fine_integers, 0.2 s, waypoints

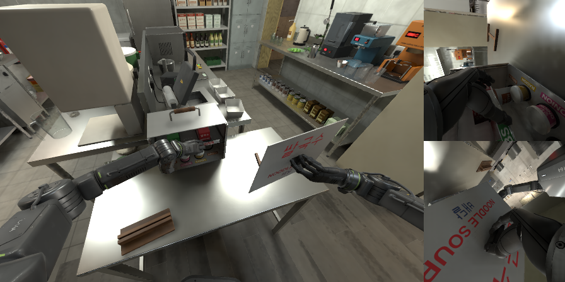R 479 -286 262, 87 49 3, -49 87 0, 35, tips 12 20 104, 18 52 104, 2 82 105, -11 56 102, -23 58 92. L 620 119 133, 70 14 -70, -19 98 0, 77, tips 13 5 105, 17 -84 105, 4 -84 105, -10 -85 102, -24 -85 88. Base. Camera 135 2 672, 72 4 -70, 5 -100 0
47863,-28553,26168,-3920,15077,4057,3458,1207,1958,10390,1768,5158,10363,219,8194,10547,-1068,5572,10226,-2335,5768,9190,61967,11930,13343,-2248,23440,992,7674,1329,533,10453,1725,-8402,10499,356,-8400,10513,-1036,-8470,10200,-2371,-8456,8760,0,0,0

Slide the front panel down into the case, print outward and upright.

47870,-28505,26228,-3928,15057,4048,1928,1548,5159,9086,1672,5206,10375,442,4500,9651,-1070,5567,10229,-2334,5752,9188,62005,11972,13292,-2236,23446,975,7687,1243,606,10465,1722,-8410,10486,309,-8437,10513,-1072,-8433,10212,-2371,-8416,8837,-2,1,1
